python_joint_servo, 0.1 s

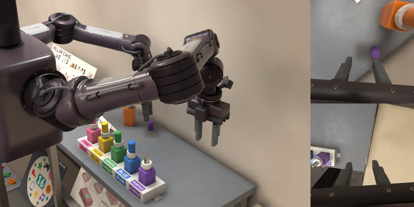R joints 133 56 -131 105 -82 21 119, 465 -323 247, 0 0 -100, 23 -97 0, 42. L joints 90 20 -106 63 -70 8 83, 603 124 85, 5 -7 -100, 79 62 0, 44. Torso joints 805. Base. Camera -328 -1072 920, 56 69 -46, 78 -63 0
right.servo_j([2.328, 0.978, -2.278, 1.831, -1.422, 0.366, 2.070])
right.gripper.move(0.042)
left.servo_j([1.569, 0.347, -1.855, 1.103, -1.225, 0.136, 1.447])
left.gripper.move(0.044)
torso.move(0.805)
base.move(0.000, 0.000, 0.000)

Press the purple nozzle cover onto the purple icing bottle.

left.servo_j([1.515, 0.331, -1.813, 0.988, -1.224, 0.081, 1.686])
